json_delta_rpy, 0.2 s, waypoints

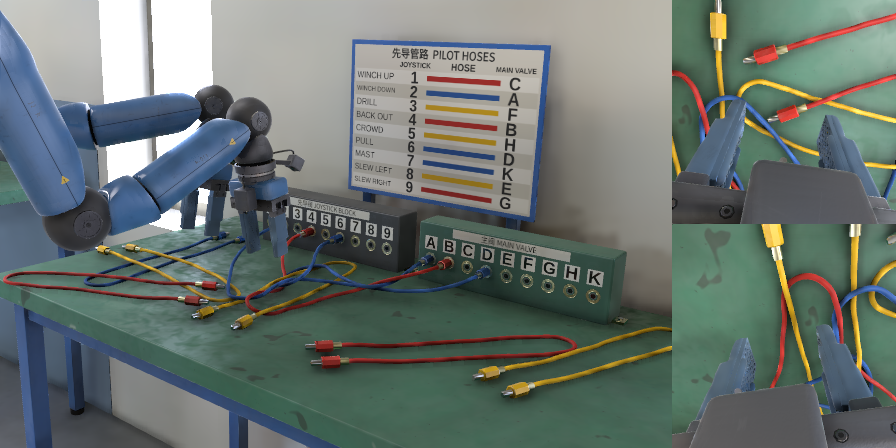R 513 -340 129, 11 -8 -99, -4 100 -8, 52. L 502 -180 139, -17 1 -99, 5 100 0, 60. Base. Camera -399 -1208 495, 76 60 -25, 62 -78 2

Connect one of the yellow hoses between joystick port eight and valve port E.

{"right": {"position": {"x": -37.9, "y": -6.2, "z": -52.2}, "rotation": {"roll": 0.9, "pitch": 4.2, "yaw": 0.5}, "grip": 0.36}, "left": {"position": {"x": 0.0, "y": -0.2, "z": 0.6}}, "base": {"forward": -0.5, "left": -0.2, "turn_left": 0.0}}
